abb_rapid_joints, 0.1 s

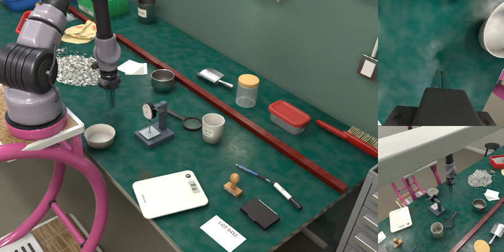R joints -32 52 -3 125 36 4 77, 596 114 47, 1 0 -100, -100 -9 -1, 4. Camera -137 -1191 1071, 53 59 -60, 77 -64 5
MoveAbsJ [-31.6,52.3,-2.7,124.9,35.9,3.6,77.2], vmax, fine, tool0;
g_MoveTo 3.9;

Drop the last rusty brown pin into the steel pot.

MoveAbsJ [-35.8,51.2,-9.9,118.7,32.3,14.6,75.5], vmax, fine, tool0;
g_MoveTo 0.0;
